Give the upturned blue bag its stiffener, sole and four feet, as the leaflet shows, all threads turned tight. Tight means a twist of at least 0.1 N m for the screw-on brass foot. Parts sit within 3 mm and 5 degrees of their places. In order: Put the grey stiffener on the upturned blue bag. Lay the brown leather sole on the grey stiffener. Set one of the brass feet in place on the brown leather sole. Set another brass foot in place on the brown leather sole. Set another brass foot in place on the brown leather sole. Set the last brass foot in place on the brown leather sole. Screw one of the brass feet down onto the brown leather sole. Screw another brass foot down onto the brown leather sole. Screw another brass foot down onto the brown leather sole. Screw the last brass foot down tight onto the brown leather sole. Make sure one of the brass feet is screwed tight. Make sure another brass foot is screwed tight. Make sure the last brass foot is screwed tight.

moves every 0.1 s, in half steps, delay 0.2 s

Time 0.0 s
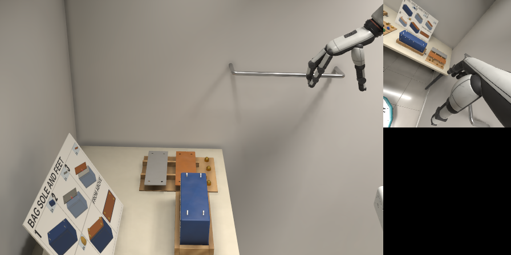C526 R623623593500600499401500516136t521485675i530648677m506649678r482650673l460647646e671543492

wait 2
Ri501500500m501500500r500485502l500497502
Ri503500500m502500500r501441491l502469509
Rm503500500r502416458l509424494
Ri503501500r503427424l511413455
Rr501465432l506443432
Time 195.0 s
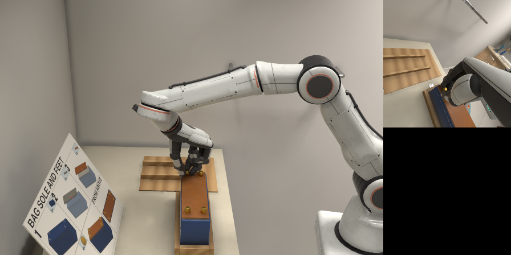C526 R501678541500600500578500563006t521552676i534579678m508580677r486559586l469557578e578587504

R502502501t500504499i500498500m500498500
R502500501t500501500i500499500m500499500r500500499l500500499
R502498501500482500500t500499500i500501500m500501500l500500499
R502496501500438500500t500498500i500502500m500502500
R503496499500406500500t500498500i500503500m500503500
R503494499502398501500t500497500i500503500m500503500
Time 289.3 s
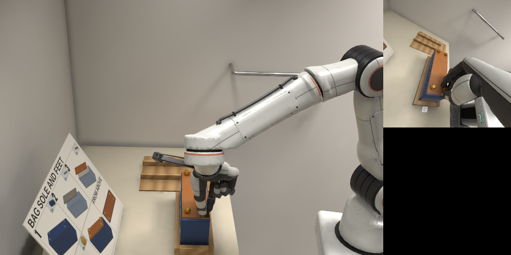C526 R513678493499600500541500591005t520554675i535580678m508581676r486558584l470558576e600575489

R501500503499530497500t500499500i500501500m500501500r500500502l500499502
R503498502498466499500t500499500m500501500l500499502
R504496500498414499500t500499500i500502500m500502500
R504494500500390500500t500499500i500502500m500502500
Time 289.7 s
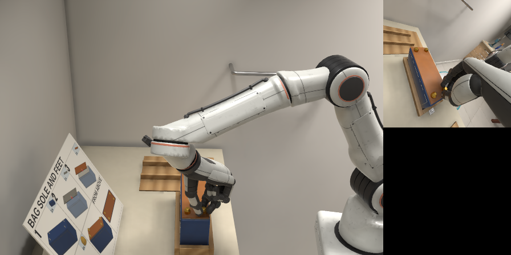C526 R513678493500600501577499564007t519553676i535581678m508581676r486558583l470558576e586581489

R504494500502384501500m500502500
R504496500502388501500t500499499
R504496500501390503500t501499500i499500500m501503502r500499503l501499503
R503496502501396503500t502498501i499495500m501499502r500499509l501498508
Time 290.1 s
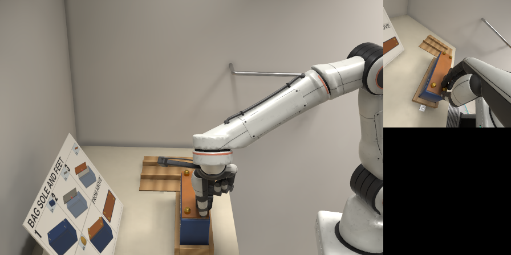C526 R513678493501600500502500600012t520551676i535584678m508584676r486558585l469558577e604574490

R505496503501400503500t501497501m500498501
R505498503501414503500i500495500m500495500
R503500502499452502500t501506499i499497499m500498499l500500501
R502504501498498503500t502516495i498493497m500494497r499501497l500501497
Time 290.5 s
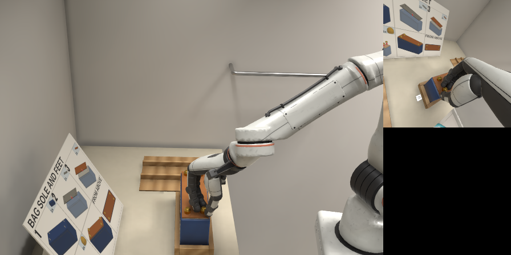C526 R514678494501600501432500573013t521548676i534581678m509583678r486557593l470555584e627569498

R500504500498550503500t503526492i497488495m499490495r500500496l501500496
R500502500499586502500t503524491i497488495m499490495r500500496l501501496
R497502501500600500500t503523492i497487495m499489495r500500496l501501496
R497504501498606499500i497486495r500500496
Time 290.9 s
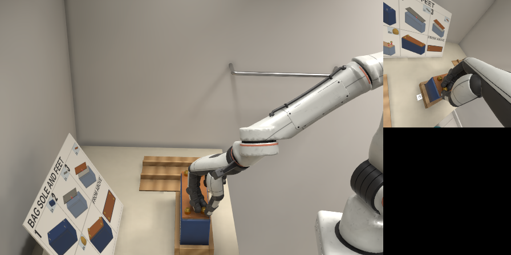C526 R514679493499600500440500580006t521553675i534580678m509581677r486557590l470556582e629569498

R496504503498612499500r500501496l501501497
R498504503499620497500r500501496l500501497
R498504503499620497500
R498506503498620499500i497488495r499500497l500500498
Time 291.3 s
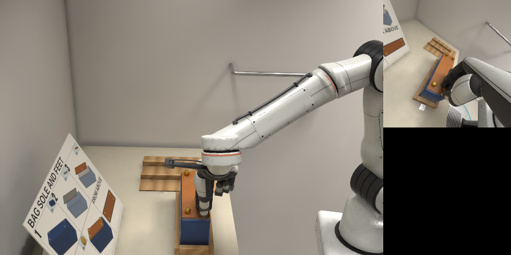C526 R513678493499600500516500599005t521553675i534579678m508580676r486558586l470557578e608572491

R501504503498590499500t502511497i499494498m500495498r500500499
R501500503497542496500t500499500i500501500m500499500r500500502l501500501
R502498501499480497500t500499500m500501500
R503496499500424500500t500499500i500502500m500502500
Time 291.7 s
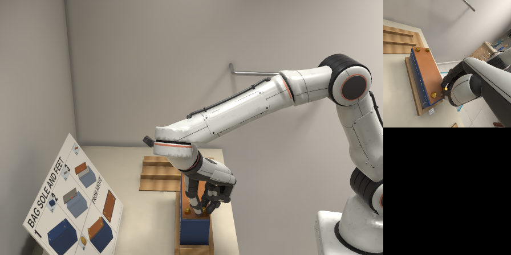C526 R513678494499600501577500564006t521553676i534580678m508580677r486558583l470558575e588581489

R505494498500392500500t500499500i500502500m500503500
R504494500500382500500t500498500
R504496500502384501500
R504496500502388501500m500500499
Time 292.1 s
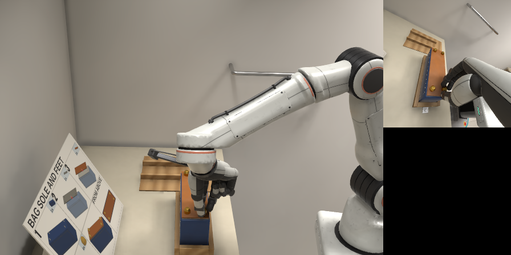C526 R513678493501600500540500592011t521551676i534583678m508583677r486558585l470558577e597576489

R504496500501394503500t501503501i499495500m501497501r499499509l500497508
R503496502501400503500i499499500
R505498503501410503500m500503502
R503500502499444502500t500501500i500497499m500501500r500500502
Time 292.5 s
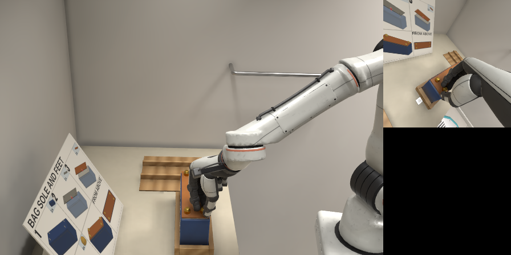C526 R513678493501600500449500586011t521550676i534582679m509583677r486557590l470556581e621570495

R502504501498488503500t500510497i499491498m499495498r500500498l501501498
R500504500498540503500t501519493i498486496m499489496r500500496l501501496
R500504500499580502500t503527489i497485494m499486494r500500496
R497504501500598500500i497487495r500500496l501501496
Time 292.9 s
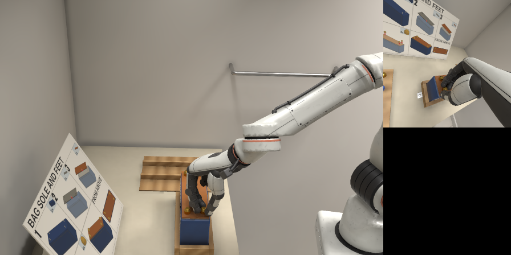C526 R514678493500600500426500567008t521552677i534580678m509582678r486557593l470555584e632569499

R497504501498604499500i497487495r500500496l501501496
R498504503498612499500r500501496
R498504503499618497500m500487494r500501496l500501497
R500506504499618497500r500501496l500501497
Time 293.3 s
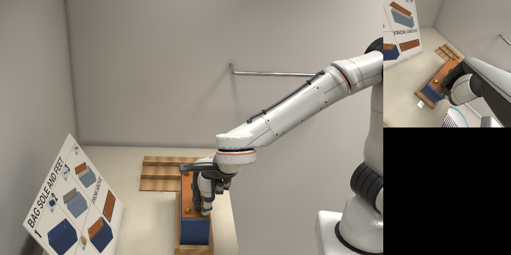C526 R513678493499600499490500600004t521554676i534578678m508582678r486557587l470557579e615571493

R500506504499618497500
R501506503499596497500r500501496l500501497
R501506503497554496500
hold
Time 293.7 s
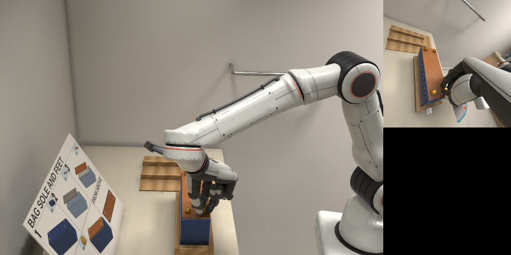C526 R513678494499600501569500573004t521554676i534578678m509582677r486558583l469558575e591579488

Rr499502498l500501498
R504504500500500500500
hold
hold
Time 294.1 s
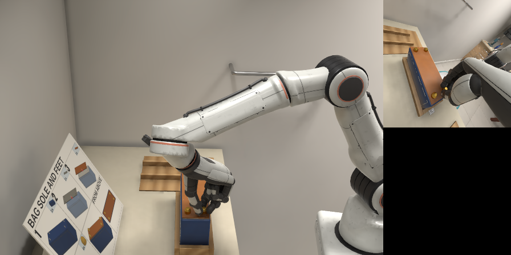C526 R513678494500600500578500563004t521554676i535578678m509582677r486559580l469559573e586582489

R503502502t501514496i498493498m500493497
R503500502500494500500t500501500i500499500m500499500
R504498500500452500500t500499500i500501500m500501500
R503496499500408500500t500499500i500502500m500502500
R505496498500386500500t500499499i500502499m500502499
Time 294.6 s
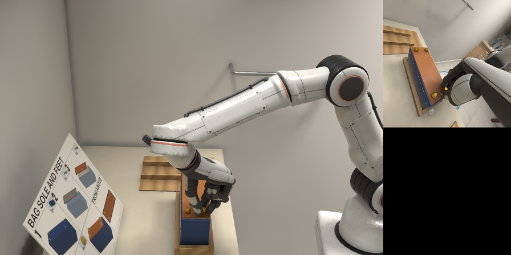C526 R513678494500600500576500564006t521553676i535578678m509582678r485560579l469560572e587581489

R504496500502382501500t500498500i500502500m500503500
R504496500502388501500t500498499i500503499m500503500
R504496500501392503500t500498501i499499501m500500501r500497510l501497509
R503496502501396503500i499496500m500496500r500497515l502496513
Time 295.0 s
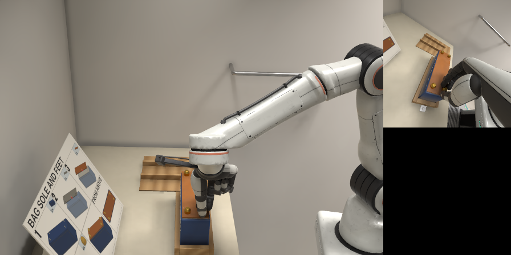C526 R513678494501600500508500600011t522550676i535581678m509584677r485560579l469560572e605573490

R505496503501400503500t500498501i499496500r500498513l501497511
R505498503501420503500i499494500m500495500
R503502502499460502500t500505499i499497499m500499499r500500501
R502504501499508502500t501516495i498492497m500495497r500500497l501500497
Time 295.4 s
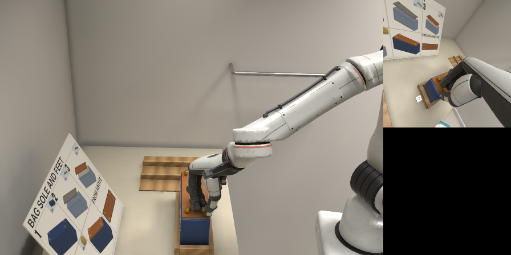C526 R514678494501600500435501576012t521548677i534580678m509583678r486557593l470556584e628569498

R501506498499558502500t502525492i497488495m499491495r500500496l501501496
R500504500499590502500t503526491i497486495m499489495r500500496
R497502501499604502500i497486494r500500496l501501496
R497504501498608499500i497486494r500500496
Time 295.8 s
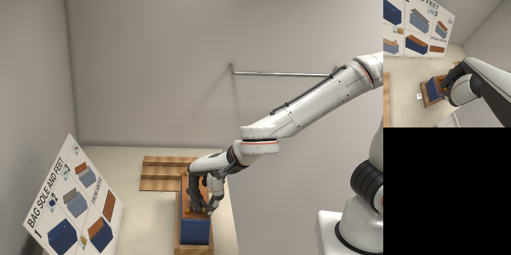C526 R514679494500600500435500576006t521552676i534579678m509581677r486557591l470556582e628569498

R497504501499614497500r500501496l501501497
R499504502499618497500i497487495r500501496l500501497
R498506503498620499500
R500506504498618499500t504520493i497489496m500491496r500501497l500500498
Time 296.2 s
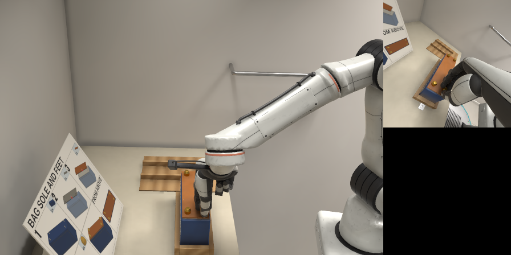C526 R513678493499600500498500600004t520553676i534578678m508580677r486557587l470557578e606573490

R501504503497580496500t502508497i498496498m500496498r499500500l501500500
R501502503497528496500t500499500i500501500m500501500r500500502l501500502
R502500501498468499500i500501500m500501500
R503496499500414500500t500499500i500502500m500502500
